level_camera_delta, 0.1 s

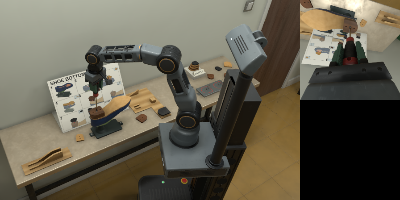R -194 956 1140, -2 100 1, -56 0 -83, 32. Base. Camera 1293, 5 67 74, 100 -7 0

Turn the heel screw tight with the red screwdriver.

R500506500500504500468 B500500500
